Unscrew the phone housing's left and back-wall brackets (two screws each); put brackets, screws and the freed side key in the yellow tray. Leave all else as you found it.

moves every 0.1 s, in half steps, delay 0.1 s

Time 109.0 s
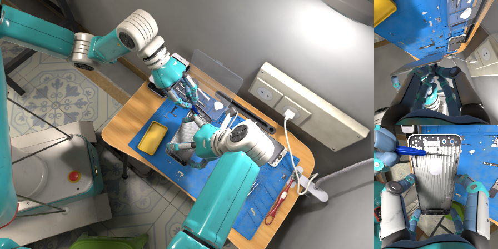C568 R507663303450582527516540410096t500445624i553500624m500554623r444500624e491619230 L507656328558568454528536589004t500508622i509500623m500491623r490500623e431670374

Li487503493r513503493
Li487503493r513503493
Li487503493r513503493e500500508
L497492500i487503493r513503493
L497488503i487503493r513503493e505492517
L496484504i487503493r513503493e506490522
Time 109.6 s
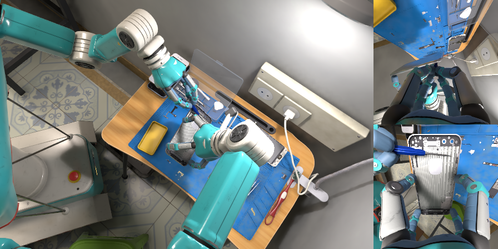C568 R507664303450582527516540410096t500445624i553500624m500554623r444500624e491619230 L507655328558568454528536589004t500508622i509500623m500491623r490500623e431670375

L496484504i487503493r513503493e505490520
Li487503493r513503493
L497494500i487503493r513503493
Li487503493r513503493
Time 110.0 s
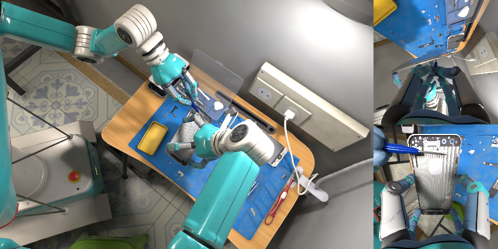C568 R507663303450582527516540410096t500445624i553500624m500554623r444500624e491618230 L506653329558568454528536589004t500508622i509500623m500491623r490500623e432668379

Li487503493r513503493
L496492501i487503493r513503493
L485476511i487503493r513503493e503490524
L472458523i487503493r513503493e508480541
L457440533i487503493r513503493e510468559
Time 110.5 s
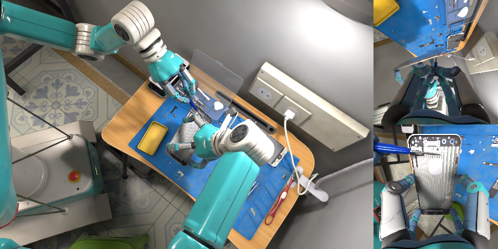C568 R507664303450582527516540410096t500445624i553500624m500554623r444500624e491619230 L504650330558568454528536589004t500508622i509500623m500491623r490500623e432667380

L445438534i487503493r513503493e506468560
L431466516503498497500i487503493r514503493e493482555
L428506492504496499500i487503493m501511494r513503493e481510533
L438544473504494499500i487503493m501511494r513503493e473536509
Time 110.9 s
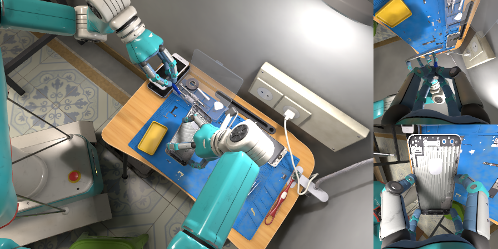C568 R507663303450582527516540410096t500445624i553500624m500554623r444500624e491618230 L492642335559568456527535590004t500508622i509500623m500491623r490500624e433661392

L445564460504494499500i487503493m501511494r513503493
L448574455504496499500i487503493m501511494r513503493
L450574454506496497500i487503493m501511494r513503493
L451574455506494497500i487503493m501511494r513503493
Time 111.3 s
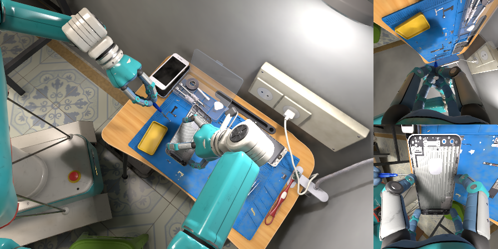C568 R507663303450582527516540410096t500445624i553500624m500554623r444500624e491619230 L480656327561568460524532592004t500508622i509500623m500491623r490500624e427670392

L453570457504494496500i487503493m501511494r513503493
L459562461503496497500i487503493m501511494r513503493
L466548469503498500500i487503493m501511494r513503493
L476532479503498500500i487503493m501511494r513503493
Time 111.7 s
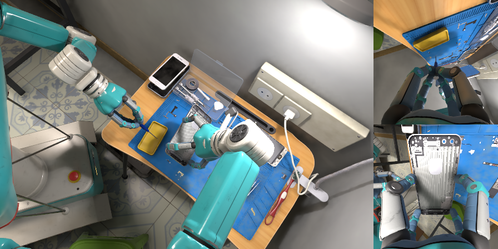C568 R507663303450582527516540410096t500445624i553500624m500554623r444500624e491619230 L471671318564568465521528594004t500508622i509500623m500491623r490500624e418680388

L485518487i487503493m501511494r513503493
Li487503493m501511494r513503493
L499500499i487503493m501511494r513503493
Li487503493m501511494r513503493
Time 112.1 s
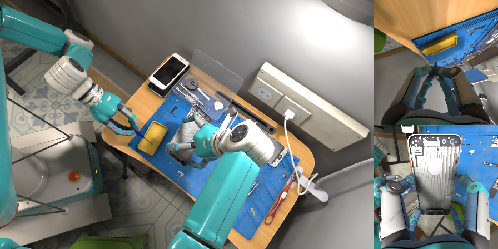C568 R507663303450582527516540410096t500445624i553500624m500554623r444500624e491619230 L468675316564568466520528594004t500508622i509500623m500491623r490500624e415683386

Li487503493r513503493
Li487503493r513503493
Li487503493r513503493
Li487503493r513503493
Li487503493r513503493
Li487503493r514503493
Li487503493r514503493
Li487503493r514503493
Li487503492r513503492
L499502499i487502493m501512494r514503492
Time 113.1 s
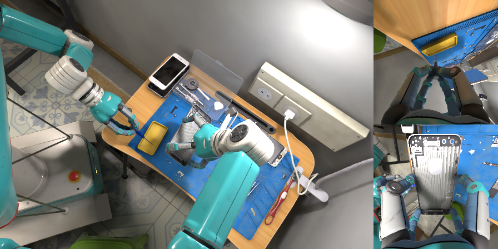C568 R507663303450582527516540410096t500445624i553500624m500554623r444500624e491619230 L468675316564569466520528594004t500508622i509500623m500491623r490500624e415683386

L500512494i487502493m501512494r513503492e499498511
L500518492i487502493m501512494r513503493e502494517
L500514494i487502492m501512493r513503492e504494513
Li487502492m501512493r513503492e501496507
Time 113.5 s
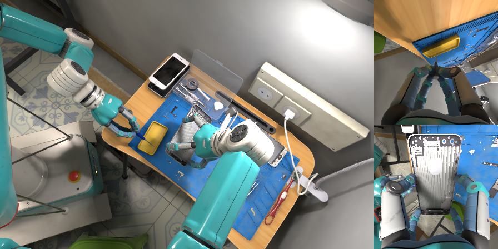C568 R507663303450582527516540410096t500445624i553500624m500554623r444500624e491619230 L469677315564569466520528594004t500508622i509500623m500491623r490500624e415682388

L500500500i487502492m501512493r513503492
Li487502493m501511494r513503493
Li487502493m501511494r513503493
Li487503493m501511494r513503493
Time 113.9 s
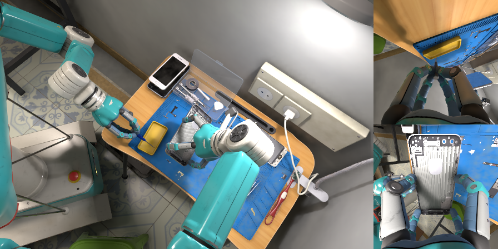C568 R507663303450582527516540410096t500445624i553500624m500554623r444500624e491618230 L469678315564568466520528594003t500509623i509500623m500492623r490500623e415682389

Li487503493m501511494r513503493
Li487503493m501511494r513503493
Li487503493m501511494r513503493
Li487503493m501511494r513503493
Li487503493m501511494r513503493
Li487503493m501511494r513503493
Li487503493m501511494r513503493
Li487503493m501511494r513503493
L501496499i487503493m501511494r513503493
L504494496i487503493m501511494r513503493
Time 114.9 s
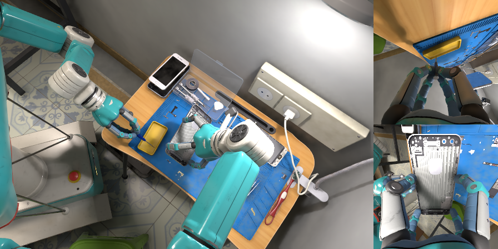C568 R507663303450582527516540410096t500445624i553500624m500554623r444500624e491619230 L469678315564569466520528594003t500509623i509500623m500492623r490500623e415682389

L507494493t500493497i487503493m501511494r513503493
L507494493i487503493m501511494r513503493
L506496495i487503493m501511494r513503493
L504496496t500493496i487503493m501511494r513503493
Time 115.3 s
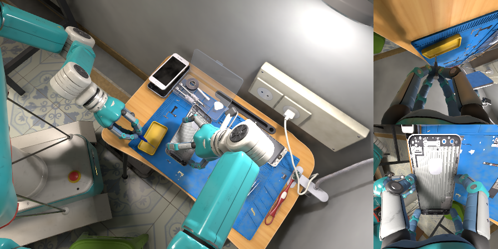C568 R507663303450582527516540410096t500445624i553500624m500554623r444500624e491619230 L470678314564569466520528594004t500509623i509500623m500492623r490500623e417681388

L503496497i487503493m501511494r513503493
L503496497i487503493m501511494r513503493
L504496499i487503493m501511494r513503493
L506496497i487503493m501511494r513503493
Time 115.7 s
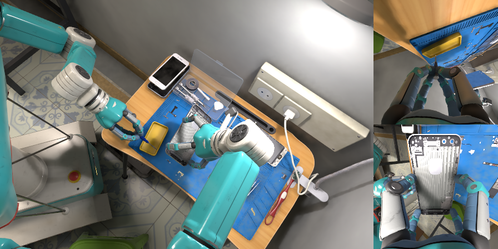C568 R507663303450582527516540410096t500445624i553500624m500554623r444500624e491619230 L471678313564569466520528594004t500509623i509500623m500492623r490500623e417681387

L503494497i487503493m501511494r513503493
L503494497i487503493m501511494r513503493
L501490499i487503493m501511494r513503493
L497480500i487503493m501511494r513503493
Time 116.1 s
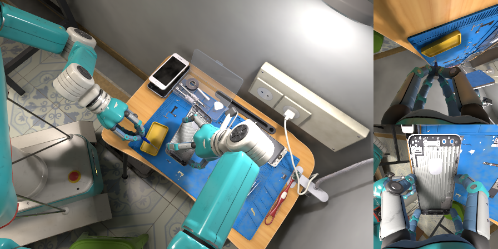C568 R507663303450582527516540410096t500445624i553500624m500554623r444500624e491619230 L473677313564568466520528594004t500509623i509500623m500492623r490500623e418681387

L494478500i487503493m501511494r513503493
L496486501i487503493m501511494r513503493
Li487503493m501511494r513503493
Li487503492r513503493
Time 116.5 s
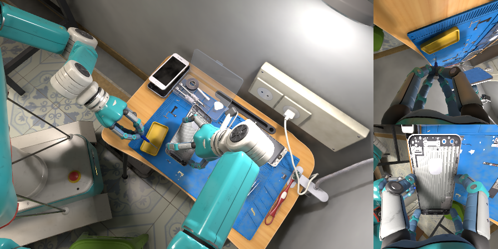C568 R507663303450582527516540410096t500445624i553500624m500554623r444500624e491619230 L472674313564569466520528594004t500509623i509500623m500492623r490500623e419680386

Li487503492r513503493
Li487503493m501511494r513503493
Li487503493m501511494r513503493
L501494501510510493500i487503493m501511494r513503493
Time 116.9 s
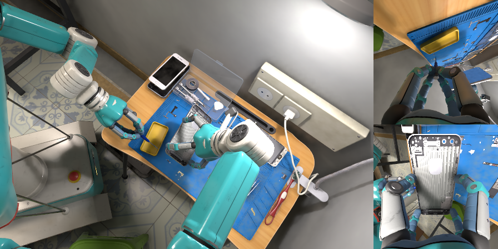C568 R507663303450582527516540410096t500445624i553500624m500554623r444500624e491619230 L472674313564569466520528594004t500509623i508500623m500492623r490500623e419680386

L504488504529532484500i487503493m501511494r513503493
L509480510544550477500i487503493m501511494r513503493e540442550
L513472515548558475500i487503493m501511494r513503493e544430557
L515468516548560475500i487503493m501511494r513503493e538426554
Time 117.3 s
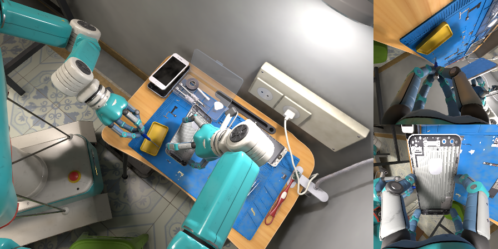C568 R507664303450582527516540410096t500445624i553500624m500554623r444500624e491619230 L473672314564568465541507591004t500509623i509500623m500492623r490500623e424673392

L513466518547558474500i487503493m501511494r513503493e530426551
L515466519547558474500i487503493m501511494r513503493
L516466518547560474500i487503493m501511494r513503493
L516466518547560471500i487503492r513503493
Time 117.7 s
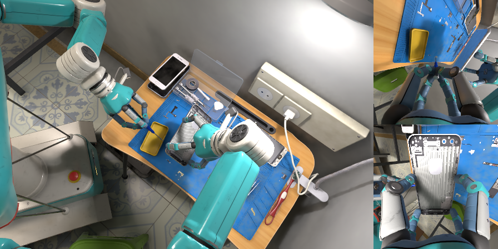C568 R507663303450582527516540410096t500445624i553500624m500554623r444500624e491619230 L477666318561570462573469561004t500509623i509500623m500492623r490500623e431657402

L516466518547558471500i487503492m501511494r513503493
L517466519547558471500t500492496i487503493m501511494r513503494
L516466518545558473500i487503493m501511494r513503493e504428531
L515466519545560470500i487503493r513503493e500432527
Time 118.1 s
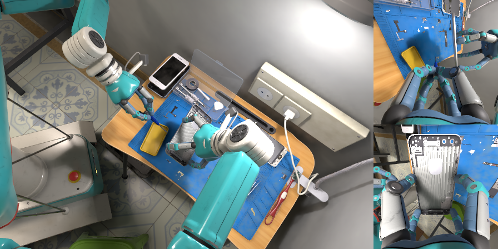C568 R507663303450582527516540410096t500445624i553500624m500554623r444500624e491619230 L480659322559571461579440510004t500509623i508500623m500492623r490500624e434642410

L516466518545560470500i487503493r513503493e497436524
L516466518545558470500i487503493r513503493e496440520
L516466518545558470500i487503493r513503493e495442518
L516466518544558468500i487503493r513503493
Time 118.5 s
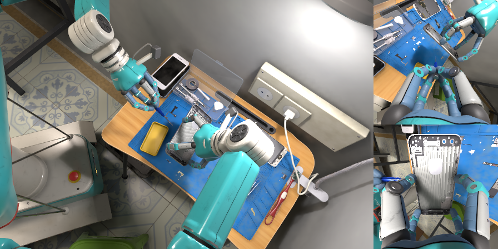C568 R507663303450582527516540410096t500445624i553500624m500554623r444500624e491619230 L484653326557572459557430457004t500509623i509500623m500491623r490500624e434627415

L516466518546560467500i487503493r513503493
L516466518546560467500i487503493r513503493
L516466518546558467500i487503493r513503493
L516466518543558467500i487503493r513503493
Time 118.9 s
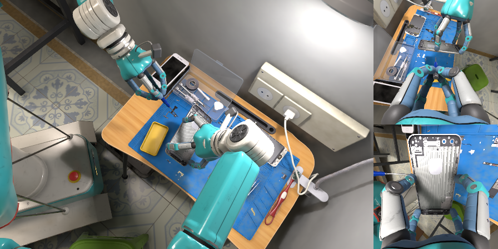C568 R507663303450582527516540410096t500445624i553500624m500554623r444500624e491619230 L488646330556572459514443419004t500509623i509500623m500491623r490500624e432617418

L516466518543558467500i487503493r513503493
L521472514544558465500i487503493r513503493
L528482507546558464500i487503493r513503493e500472494
L528498499544558465500i487503493r513503493
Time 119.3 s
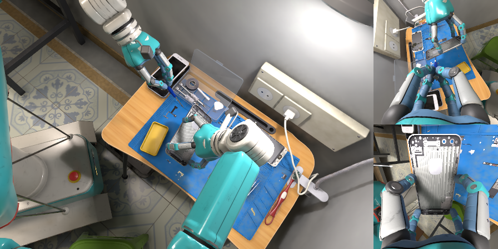C568 R507663303450582527516540410096t500445624i553500624m500554623r444500624e491619230 L492640333556572459466474410004t500509623i509500623m500491623r490500624e430610419

L525514491544558465500i487503493r513503493
L520524487544556463500i487503493r513503493
L519526483544556463500i487503493r513503493
L518526481546556464500i487503493r513503493
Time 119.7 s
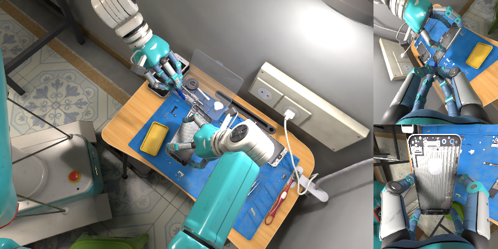C568 R507664303450582527516540410096t500445624i553500624m500554623r444500624e491619230 L498643332557571458430515430004t500509623i509500623m500491623r490500624e432608417

L518528484546556464500i487503493r513503493
L518528484544556463500i487503493r513503493
L518528484544556463500i487503493r513503493e512496481
L516524485546554464500i487503493r513503493e509488483
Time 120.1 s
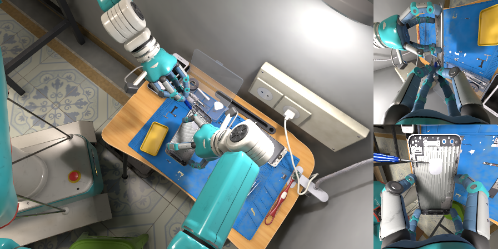C568 R507663303450582527516540410096t500445624i553500624m500554623r444500624e491619230 L502649328558570458419552475004t500509623i509500623m500491623r490500624e435609413

L513520488546554464500i487503493r513503493e509490483
L508516490537546469500i487503493r513503493e506494489
L506508495521524484500i487503493r513503493
Li487503493r513503493
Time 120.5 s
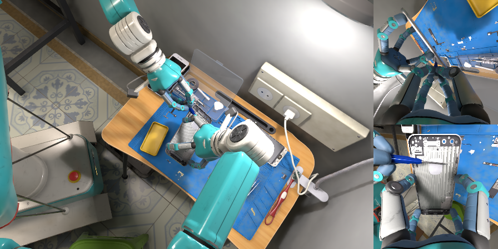C568 R507664303450582527516540410096t500445624i553500624m500554623r444500624e491619230 L505654326559568457434572523004t500509623i509500623m500491623r490500624e437607410

L499498499500500500500i487503493r513503493
Li487503493r513503493
Li487503493r513503493
Li487503493r513503493
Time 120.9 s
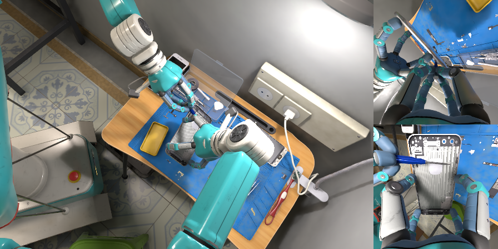C568 R507663303450582527516540410096t500445624i553500624m500554623r444500624e491619230 L505655325559568457436572527004t500509623i509500623m500491623r490500624e437607409

Li487503493r513503493
Li487503493r513503493
L499500499i487503492r513503493
L500504497i487503492r513503493
L500506497i487503492r513503493
L500504497i487503493r513503493
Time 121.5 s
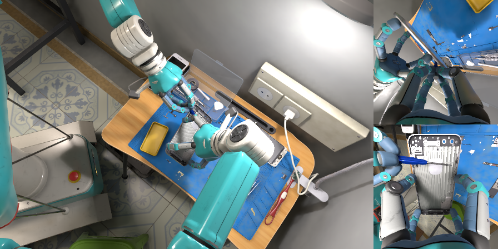C568 R507663303450582527516540410096t500445624i553500624m500554623r444500624e491619230 L506656325559568457436572527004t500509623i508500623m500491623r490500624e437607409

L500502497i487503493r513503493
L503502497i487503493r513503493
L503502497i487503493r513503493
Li487503493r513503493
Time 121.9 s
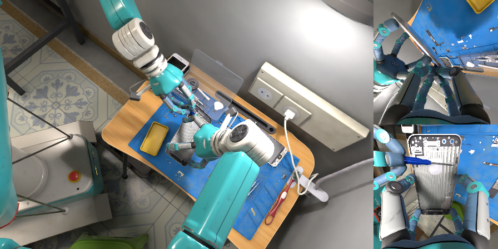C568 R507663303450582527516540410096t500445624i553500624m500554623r444500624e491619230 L506657324559568457436572527003t500509623i509500623m500491623r490500624e438608408

Li487503493r513503493
Li487503493r513503493
Li487503493r513503493
Li487503493r513503493
Li487503493r513503493
Li487503493r513503493
L501498499i487503493r513503493
L501500499487484509500t500492495i487503493r513503493
L500500497460452531500i486503492r514503492
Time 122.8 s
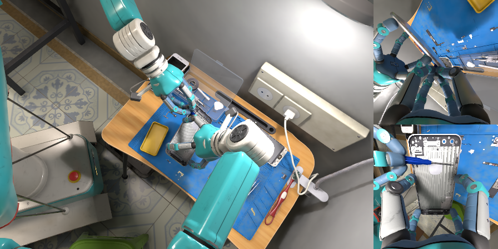C568 R507664303450582527516540409096t500445624i553500624m500554623r444500624e491619230 L506657324559568457436572526003t500509623i509500623m500491623r490500624e438608408

L500500497441428548500t500491494i485503491m501514492r515503491
L500498500434418555500t500490494i483503490m501515491r517503490
L500498500432416553500t500489494i483503489m501516490r518503489
L499500499432416553500i483503489r517503489
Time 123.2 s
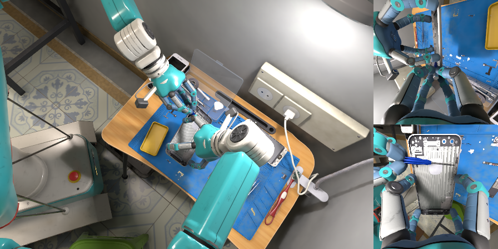C568 R507664303450582527516539409096t500445624i553500624m500554623r444500624e491619230 L506657324558570458419543460003t500508622i508500623m500492623r491500623e439615408

L499500499432416553500i483503489r517503489
L500500500431416555500t500490494i483503490r517503490e500538497
L500498500431416555500i483503490r517503490
L499498499432416556500i483503490r517503490
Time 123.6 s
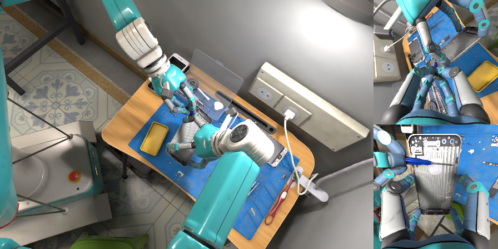C568 R507664303450582527516539409096t500445624i553500624m500554623r444500624e491619230 L506658324556572458456482412003t500508622i508500623m500492623r491500623e439624408

L499500499432416553500i483503490r517503490
L499500499432416553500i483503490r517503490
L499498499432416553500i483503490r517503490
L499498499434416555500i483503490r517503490
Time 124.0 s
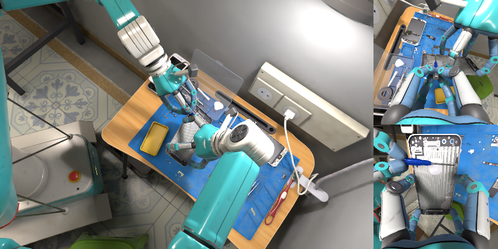C568 R507664303450582527516539409096t500445624i553500624m500554623r444500624e491619230 L506658324554572455527435429003t500508622i508500623m500492623r491500623e438633407

L500498497434416555500i483503490r517503490
L500498497432416553500i483503490r517503490
L499500499432416553500i483503490r517503490
L499500499431418555500i483503490r517503490
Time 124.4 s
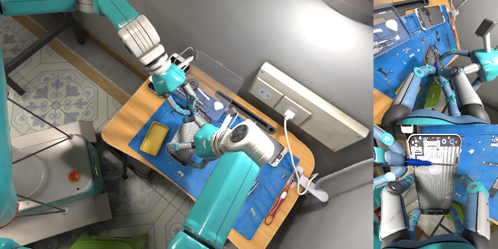C568 R507664303450582527516539409096t500445624i553500624m500554623r444500624e491619230 L506658324554570453578438497003t500508622i508500623m500492623r491500623e437642404

L500498497431416555500i483503490r517503490
L500498497432416553500i483503490r517503490
L499498496434416555500i483503490r517503490
L500498497434416555500i483503490r517503490
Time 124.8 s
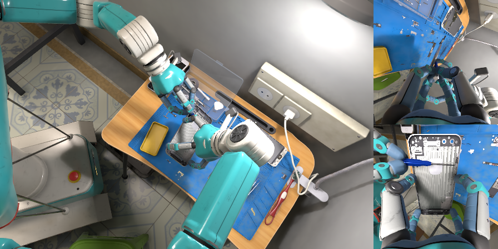C568 R507664303450582527516539409096t500445624i553500624m500554623r444500624e491619230 L506658324556568452573488568003t500508622i508500623m500492623r491500623e435653399

L499496499445432544500i483503490r517503490
L494492503472464523500i483503490r517503490
L493488504504504496500i483503489r517503490
L494490503535546471500t500493496i487503492m500511494r512503493
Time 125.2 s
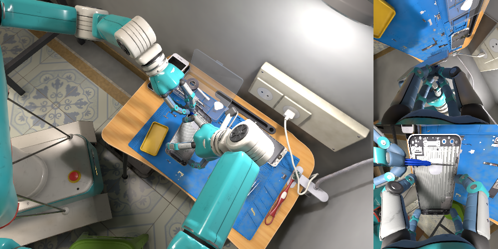C568 R507663303450582527516540410096t500445624i553500624m500554623r444500624e491619230 L506657324557567454540526588003t500508622i508500623m500492623r491500623e434660392

L497494500556572455500i488503493r512503493
L499496501563580448500t500492496i487503493r513503493
L499498501565580447500i487503493r514503493
L499498501565580447500t500490495i485503491m500513492r515503492
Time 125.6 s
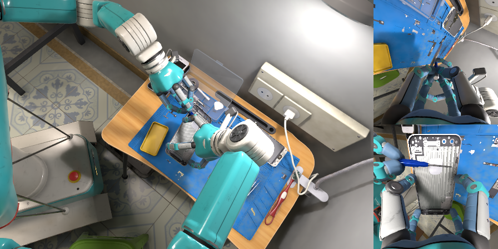C568 R507663303450582527516540410096t500445624i553500624m500554623r444500624e491619230 L505657325555568452579476556003t500509623i509500623m500492623r490500623e435653399

L500496500565580447500t500489494i483503490m500515491r517503490
L499496501563580448500i483503489m500516490r518503489
L497496500565580449500i483503489r518503489
L500496500565580447500i483503489r517503489
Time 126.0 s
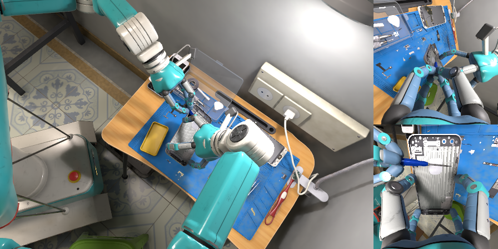C568 R507663303450582527516540410096t500445624i553500624m500554623r444500624e491619230 L505657325554570453574434485003t500508623i508500623m500492623r490500623e437643405

L500496500565580447500i483503490r517503490
L499498501566580448500i483503490r517503490
L499496499566580448500i483503490r517503490
L499496499563580448500i483503490r517503490
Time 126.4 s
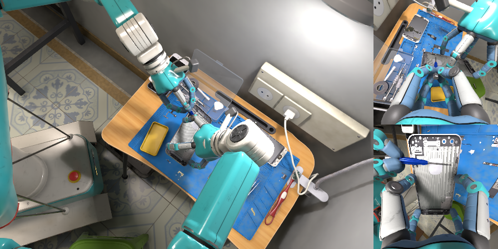C568 R507663303450582527516540410096t500445624i553500624m500554623r444500624e491619230 L505657325554572456519439423003t500508623i508500623m500492623r491500623e438634407

L500496500563582448500i483503489r517503490
L499496501566582448500i483503489r517503490e501456507
L500496500566580448500i483503489r517503490
L499496499563580448500i483503490r517503490
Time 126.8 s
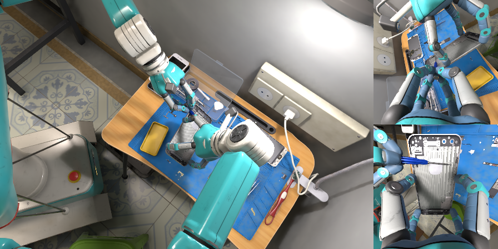C568 R507664303450582527516540410096t500445624i553500624m500554623r444500624e491619230 L505656325556572458452487413003t500508623i508500623m500492623r491500623e438625409

L499498499563580448500i483503490r517503490
L500496500565580447500i483503490r517503490
L499496499566580448500i483503489r517503490e499454499
L497496500566580448500i483503489r517503490
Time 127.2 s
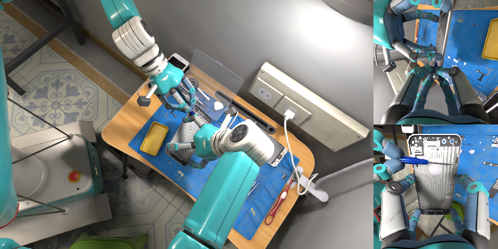C568 R507663303450582527516540410096t500445624i553500624m500554623r444500624e491619230 L506657325558570458419545462003t500508623i508500623m500492623r491500623e438618409

L497496500559572452500i483503489r517503490
L500498500546556464500i483503490r517503490
L500496500529536479500t500491495i486503492m500513493r515503492
L499496499513516491500t500492495i488503493m500511494r512503493
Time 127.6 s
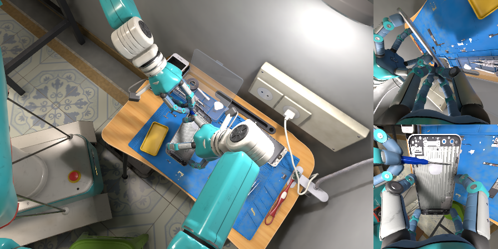C568 R507664303450582527516540410096t500445624i553500624m500554623r444500624e491619230 L506656325559568457433571522003t500508623i508500623m500492623r491500623e438610409

L497498500503504497500i488503493r512503493
Li487503493r513503493
L499496501500500500500i487503493r513503494
Lt500492496i487503493r513503493
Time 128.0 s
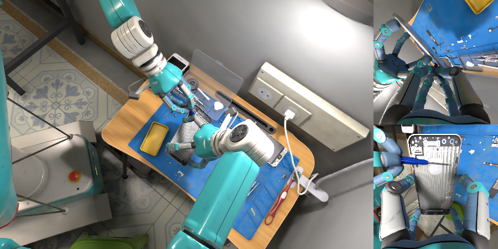C568 R507663303450582527516540410096t500445624i553500624m500554623r444500624e491619230 L505656325559568457436572527003t500508622i509500623m500491623r490500623e437609409

Li487503493r513503493
L501498499i487503493r513503493
L503498497i487503493r513503493
L502500496i487503493r513503493
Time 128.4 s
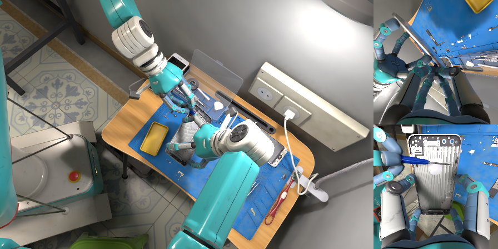C568 R507663303450582527516540410096t500445624i553500624m500554623r444500624e491619230 L506656325559568457436572527004t500508623i509500623m500491623r490500624e438609409

L502500496i487503493r513503493
L503500497i487503493r513503493
L501500499i487503493r513503493
Li487503493r513503493
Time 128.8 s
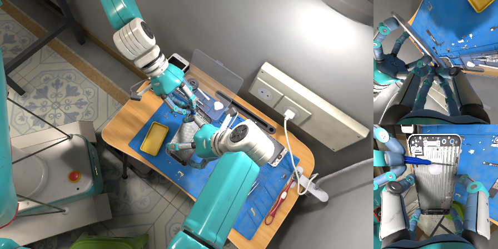C568 R507664303450582527516540410096t500445624i553500624m500554623r444500624e491619230 L507657324559568457436572527003t500508623i509500623m500491623r490500624e438609408

Li487503493r513503493
Li487503493r513503493
Li487503493r513503493
Li487503492m500512493r514503492
L497496500t500490494i484503490m500515491r516503490
L496494501t500489493i483503489m500516490r518503489
L497492503t500491494i485503491m500514492r515503491
